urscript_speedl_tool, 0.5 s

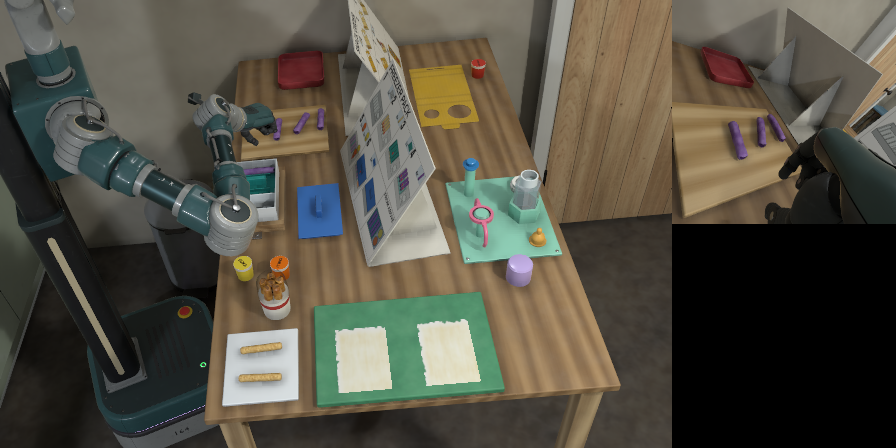R -280 1088 1421, 7 97 23, 68 -22 70, 16, tips 15 25 124, 15 69 125, 6 43 74, -10 40 66, -21 39 60. Base. Camera 1995, -6 71 71, 100 8 0

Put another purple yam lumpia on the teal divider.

speedl(in_tool([0.041, 0.058, 0.018, 0.14, -0.14, 0.68]), a=5)
rq_move(213)
set_thumb([0.000, 0.000, 0.000])
set_index([0.000, 0.000, 0.000])
set_middle([0.000, 0.000, 0.000])
set_ring([0.000, 0.000, 0.000])
set_little([0.000, 0.000, 0.000])
set_base([0.000, 0.000, 0.000])
